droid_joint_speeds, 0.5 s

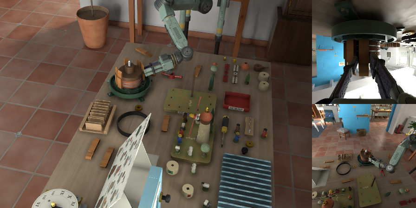R joints 40 110 -120 94 -139 93 -59, 885 -205 109, 48 -83 -27, 86 50 0, 32. Torso joints 612. Base. Camera 2412 197 1251, -73 -16 -66, -24 97 2

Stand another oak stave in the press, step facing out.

[-0.02, 0.04, 0.07, 0.10, 0.09, 0.12, 0.06, 0.73, 0.000, 0.000, 0.000, 0.000]
